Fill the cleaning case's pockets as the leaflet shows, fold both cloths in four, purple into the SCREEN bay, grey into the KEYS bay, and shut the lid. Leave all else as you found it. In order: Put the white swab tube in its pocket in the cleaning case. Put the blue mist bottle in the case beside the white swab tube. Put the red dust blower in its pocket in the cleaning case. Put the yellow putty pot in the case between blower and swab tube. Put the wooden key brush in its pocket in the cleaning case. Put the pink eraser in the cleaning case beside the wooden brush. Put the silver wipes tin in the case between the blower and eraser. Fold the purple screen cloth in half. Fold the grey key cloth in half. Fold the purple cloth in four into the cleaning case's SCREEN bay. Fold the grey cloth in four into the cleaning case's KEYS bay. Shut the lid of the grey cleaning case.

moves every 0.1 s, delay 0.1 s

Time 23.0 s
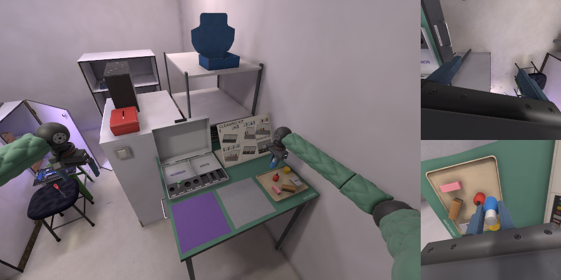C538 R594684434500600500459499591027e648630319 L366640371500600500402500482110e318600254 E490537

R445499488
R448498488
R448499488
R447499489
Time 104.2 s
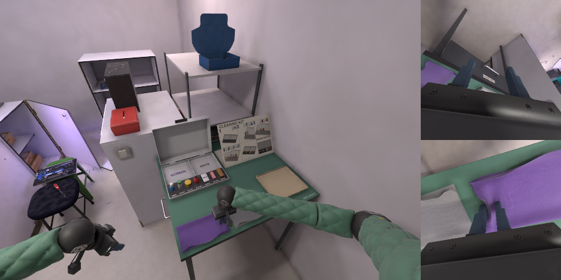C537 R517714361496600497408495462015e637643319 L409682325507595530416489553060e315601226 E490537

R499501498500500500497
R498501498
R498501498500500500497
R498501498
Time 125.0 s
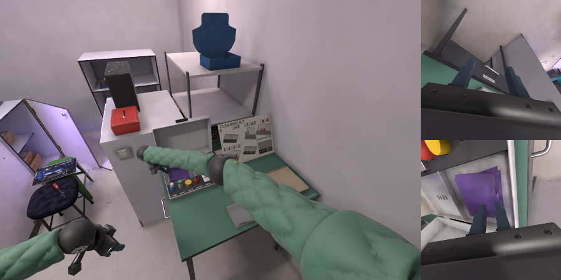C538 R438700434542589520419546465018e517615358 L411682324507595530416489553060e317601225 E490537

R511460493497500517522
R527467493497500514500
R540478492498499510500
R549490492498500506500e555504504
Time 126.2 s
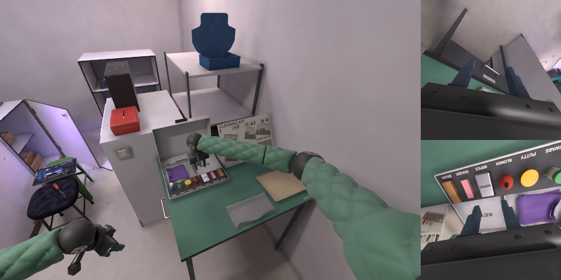C538 R490684426508599512409512461040e595615363 L410681324507595530416489553060e315601225 E490537

R554498493498500504500e545497484
R553499493498500505500e544495483
R554499492497500504500e542495481
R555501489497500504500e542495478
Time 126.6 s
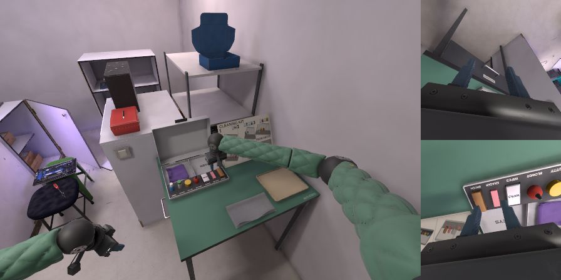C538 R513683424501600509408505460040e618614355 L410681324507595530416489553060e315601225 E490537

R552502485498500504500e541495476
R552505481498500503500e538495476
R551509478498500501500
R548511475498500500500
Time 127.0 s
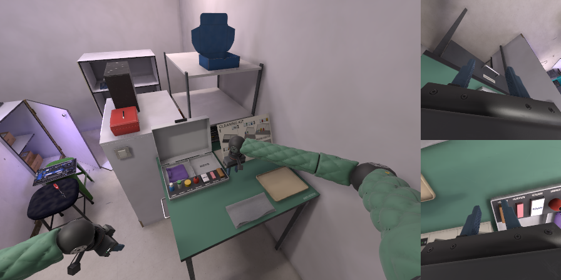C538 R536686417497600506408499460040e638611343 L409682324507595530416489553060e315601225 E490537

R546512472498500501500
R546512471497501501500
R547513471
R545513471498500500500
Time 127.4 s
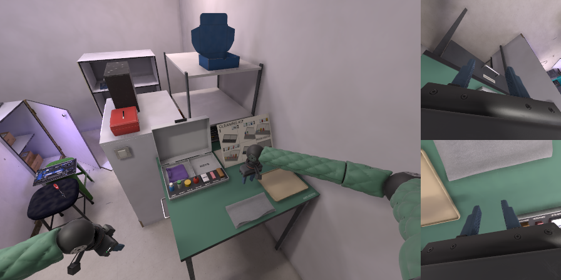C537 R556691405496600503408497461040e654608330 L409681324507595530416489553060e314601225 E490537

R545514471497500500500e526487475
R542515473e522488477
R539517476498500501500e518491479
R527523482
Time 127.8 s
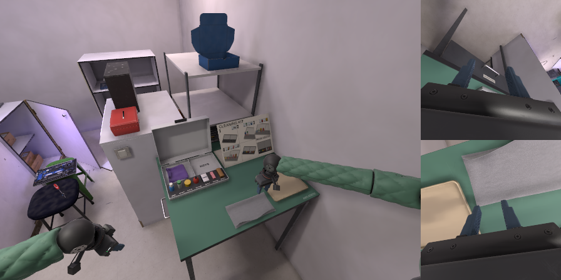C537 R575698394496600500408496461040e667602318 L409681325507595530416489553060e314601225 E490537

R517527491
R507525496
R503520499
R500511499
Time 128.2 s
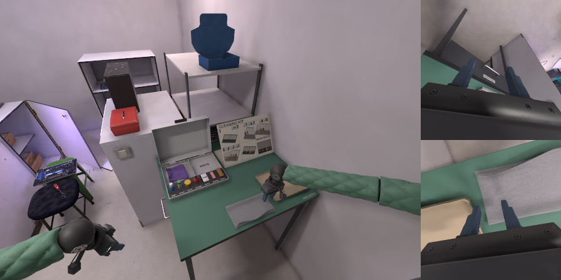C537 R581709391495600499408495461040e670602313 L409682325507595530416489553060e314601226 E490537

hold
hold
hold
hold
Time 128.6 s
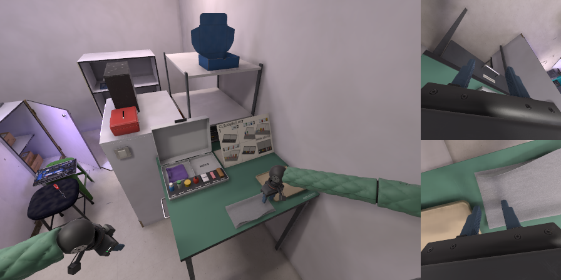C537 R582711390495600499408495461040e669604313 L409681325507595530416489553060e314601225 E490537

hold
R499499501
hold
R499498499
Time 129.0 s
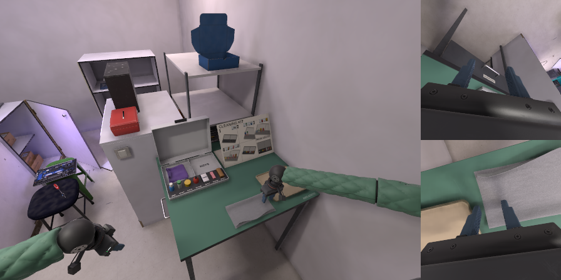C537 R581712391495600499408495461040e669604313 L409682325507595530416489553060e314601225 E490537

hold
hold
R500501498
R500505497
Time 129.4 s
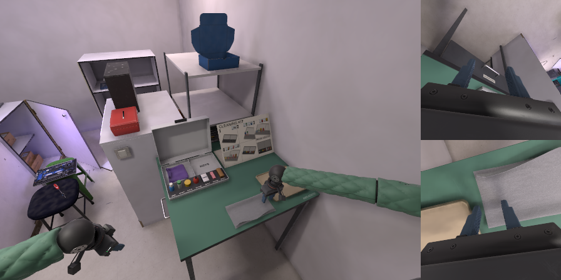C537 R581711391495600499408495461040e669604313 L409681325507595530416489553060e314601225 E490537

R500506497
R500504498
R499502498
R499502498
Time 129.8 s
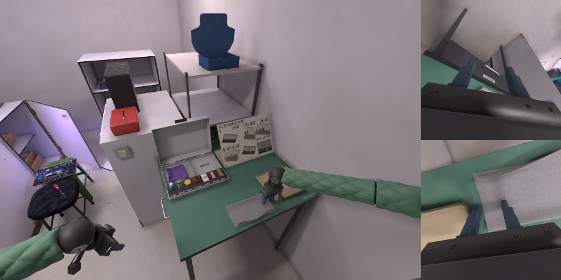C537 R581714390495600499408495461040e668605313 L409682325507595530416489553060e314601225 E490537

R499502498500501500495
R498501498
R497501497499500501492
hold
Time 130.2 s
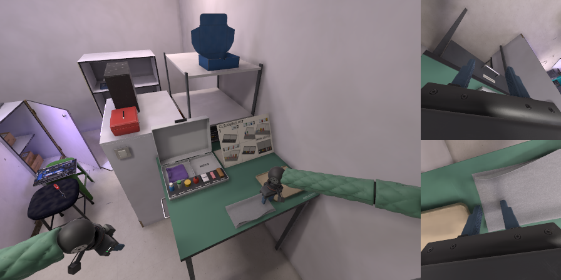C537 R581714390496600499408496462037e668605314 L409682325507595530416489553060e314601226 E490537

R496501497500500501493
hold
R496501497500500501497
R495501497
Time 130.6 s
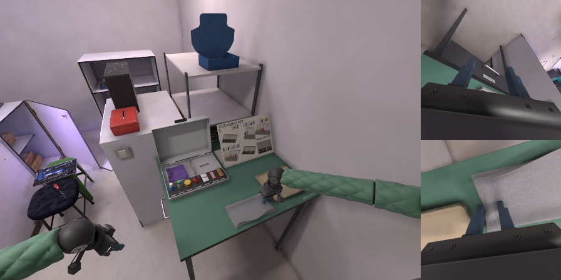C537 R580714390496600499408496462025e668606314 L409681325507595530416489553060e314601226 E490537

R495501497500500501494
R496500497
R497501497500500500497
R497501497
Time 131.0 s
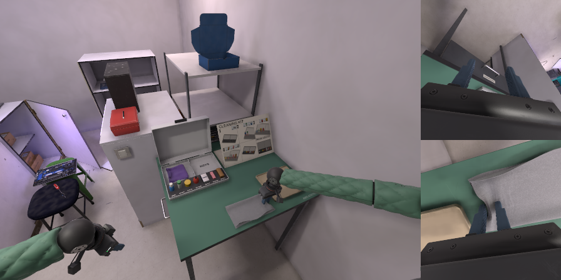C537 R579714389495600499408495461016e668606314 L409682325507595530416489553060e314601226 E490537

R498501498500500500496
R498501498
R498501498500500500497
R498501498
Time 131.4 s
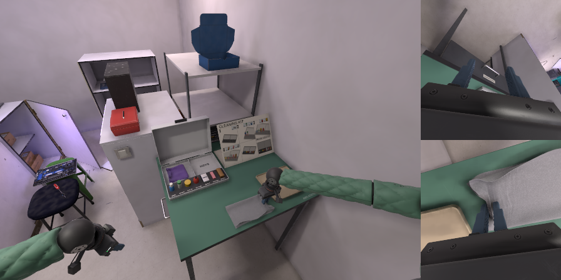C537 R578714389496600499408496461008e668606314 L409682325507595530416489553060e314601226 E490537

R498501498500500501497
R497501497
R496501497
R496501497
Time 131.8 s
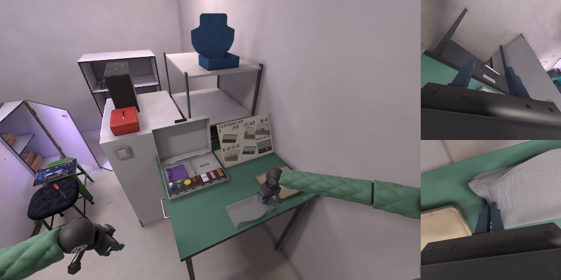C537 R577714389495600499408495461004e667606314 L409682325507595530416489553060e314601226 E490537

R497501497
R498501497500500500490
hold
hold
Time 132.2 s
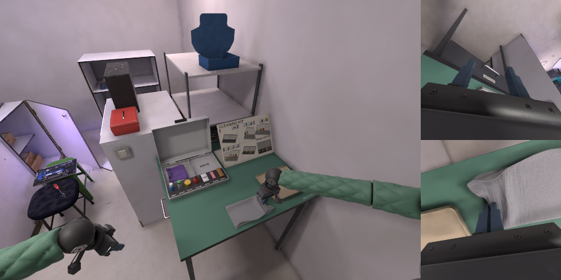C537 R577714388495600499408495462004e667607314 L409682325507595530416489553060e314601226 E490537

R496493497
R492486496500500500500
R489477495502500499500
R486469494
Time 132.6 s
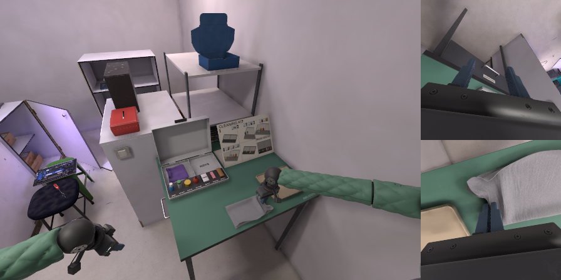C537 R574710387495600499408495461004e667606314 L409681325507595530416489553060e314601225 E490537

R485466494502500499500
R485465494503500499500
R486466494503500499500
R486468494502500500500
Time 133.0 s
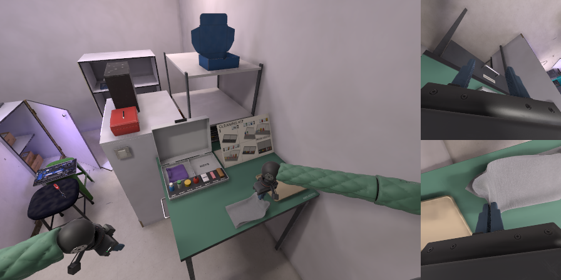C537 R568696385497600504408498461004e669603314 L409681325507595530416489553060e314601225 E490537

R489475496502500500500
R493482497
R496491498
R499497498
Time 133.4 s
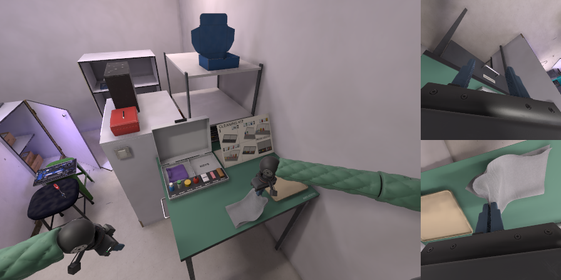C537 R564686384497600506408500461004e669601315 L409682325507595530416489553060e314601225 E490537

hold
hold
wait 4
R501500499
hold
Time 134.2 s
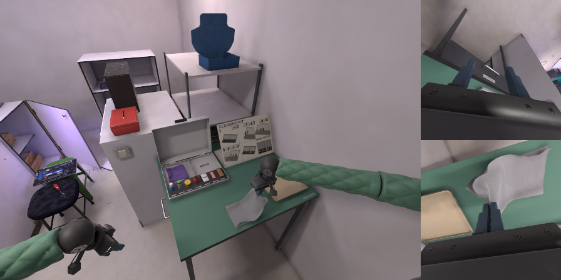C537 R564686384497600506408499461004e669601315 L409682325507595530416489553060e314601225 E490537

R500499499
hold
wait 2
R499488499501500500500e498496505
R496476498e501491505
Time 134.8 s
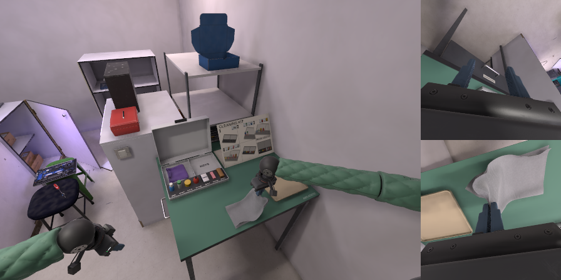C537 R564686383497600506408499461004e669601315 L409682325507595530416489553060e314601225 E490537

R493462498502500501500
R491452498503500501500
R489447499503500501500
R485445502503500501500
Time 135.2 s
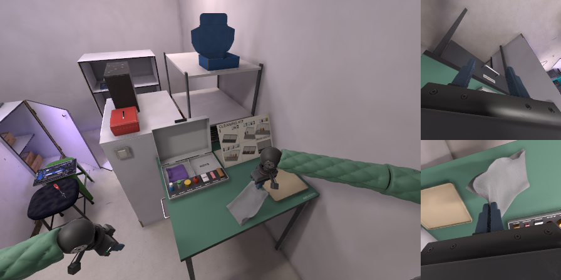C537 R560669383496599510408500461004e671595316 L409682325507595530416489553060e314601225 E490537

R478451508503500501500
R472455514503500501500
R466460519e474502535
R462467523501499500500
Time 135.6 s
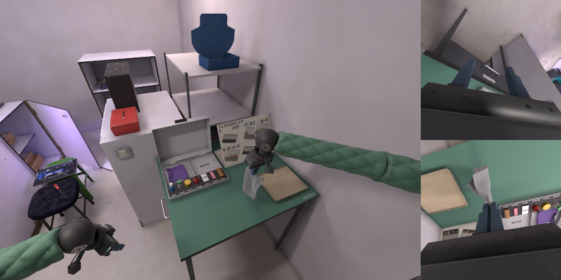C537 R550648388494599514408500461004e667593322 L409682325507595530416489553060e314601226 E490537

R459470526501499500500
R459473527502499501500
R459477528
R459482529
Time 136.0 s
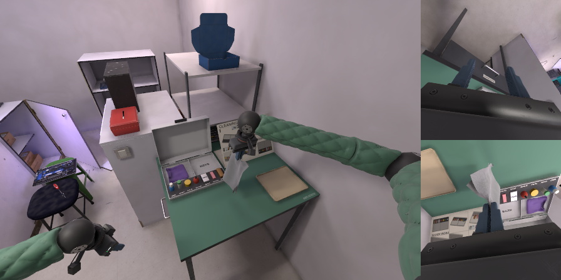C537 R532636399493599515408500460004e653595338 L409682324507595530416489553060e315601225 E490537

R459488531499500499500
R458492533498500499500e448502537
R460497533498500499500e449500533
R460499534498500499500
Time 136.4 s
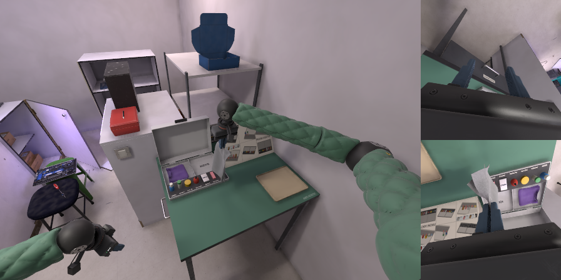C537 R514632414495599513408500460004e633596354 L409682324507595530416489553060e315601225 E490537

R459499534498500499500
R461499534498500499500
R460499534498500499500
R461500534498500499500
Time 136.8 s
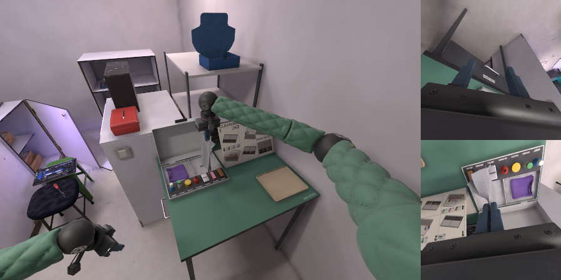C538 R495632429497600508408500460004e611596365 L410682324507595530416489553060e315601224 E490537

R462505534498500499500e441495519
R464512533497500499500e441495516
R471524530497500498500
R480535526497500498500
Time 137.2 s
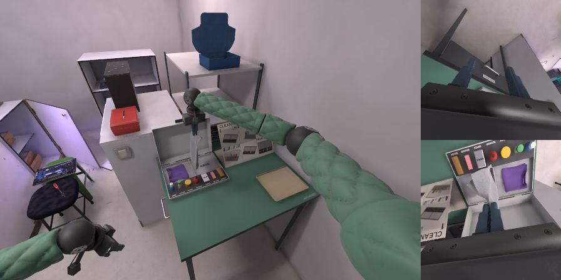C538 R478636444499600502408500460004e588594373 L410681324507595530416489553060e316601224 E490537

R496539517
R511540511501500499500
R526535510502500497500
R533530511503500495500e499505499
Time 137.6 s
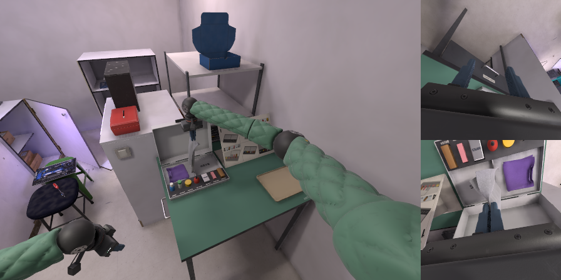C538 R478654451502600501409502460004e578598373 L411681324507595530416489553060e316601224 E490537

R535526513504500492500
R533525513505500489500
R532525513505500488500
R531523512505500488500
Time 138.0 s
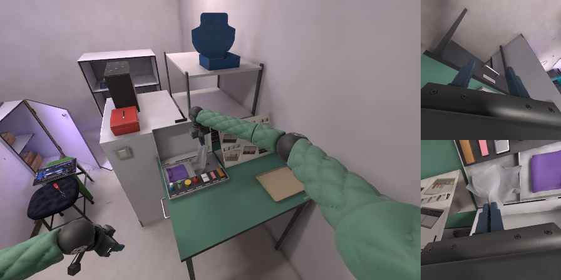C538 R491666457515599507410516460003e580600372 L410681324507595530416489553060e315601224 E490537

R527518509505500490500
R521514507504500493500
R512506503502500496500
hold
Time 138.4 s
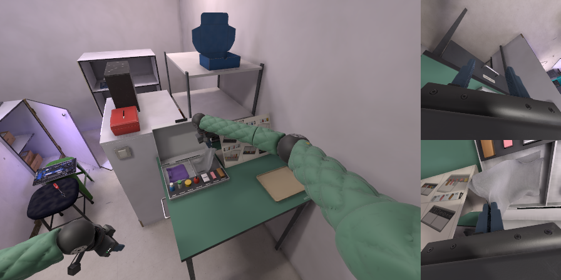C538 R502674462528595512413530462003e582601371 L410682324507595530416489553060e316601224 E490537

hold
hold
R501499499
hold
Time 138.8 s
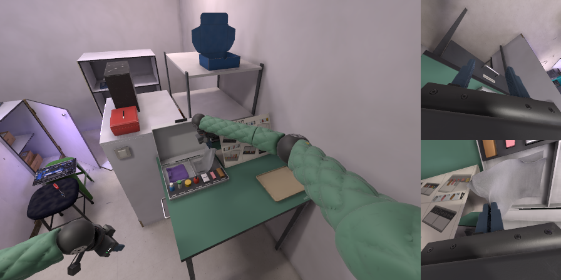C538 R502674462528595513413531462003e581601371 L410682324507595530416489553060e315601224 E490537

hold
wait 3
R500507499500501499500
R500517499501501498500
R497526497502500498500e478510499
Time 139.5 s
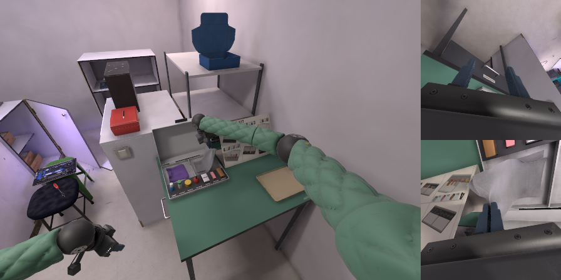C538 R502675462529595512413531462003e580602371 L410681324507595530416489553060e315601224 E490537

R495529496502500497500e474511499
R490528494502500496500e469513498
R485524492502500496500e466513498
R483523491502500496500e464512497
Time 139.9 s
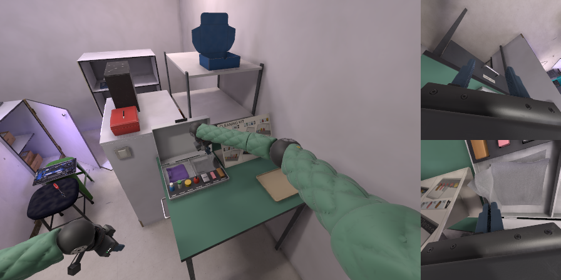C538 R499688461533593514414536463003e574606370 L410681324507595530416489553060e315601224 E490537

R482522490502500496500
R483520491502500496500
R484520491502500496500
R485520492502500496500
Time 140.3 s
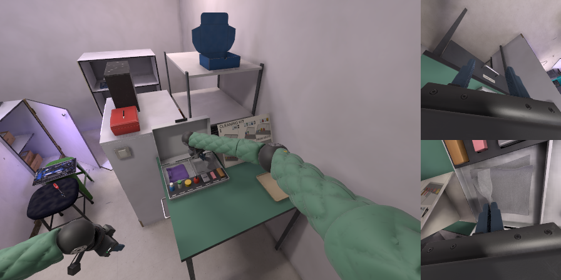C538 R491698457539591517417542464003e563611369 L410681324507595530416489553060e316601224 E490537

R486520492502500496500
R488515493502500496500
R491511494502500497515
R495505496
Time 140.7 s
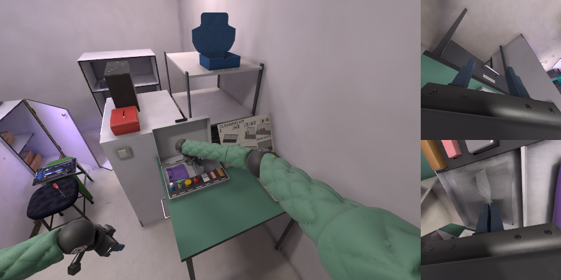C538 R485707454545587519420549466003e552615366 L410681324507595530416489553060e316601225 E490537

hold
hold
R501498499
R496491496
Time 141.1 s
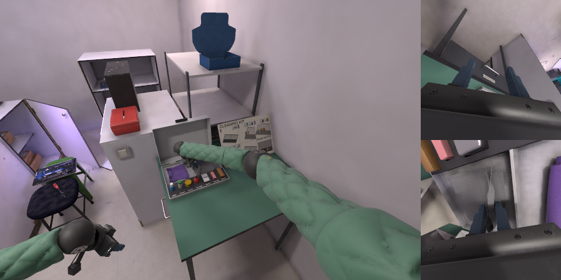C538 R483709454546587520420550466018e550616366 L411681324507595530416489553060e316601225 E490537

R490483494
R490474493499500504500e498490504
R494467493499499508500e514488506
R499459494498499513500e527489507
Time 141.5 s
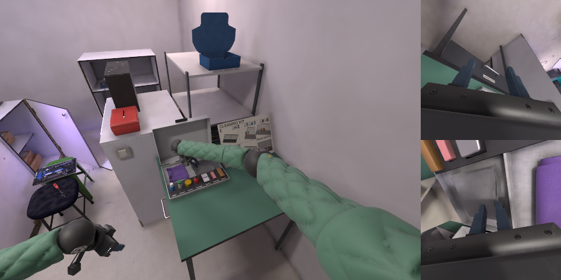C538 R480705452545587520420549466018e552614367 L410681324507595530416489553060e316601225 E490537

R500455495498500517540e534490505
R499450501501499517540e529488506
R494448507504498514540
R490448512506498511540
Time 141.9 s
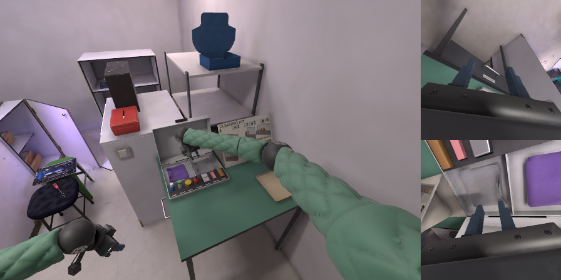C538 R478684451523595520411529464040e570608370 L410681324507595530416489553060e316601225 E490537

R488450515507498510540
R487449517508498510522e501484506
R488449518508498510500e500483506
R489447518509498510500e499484506
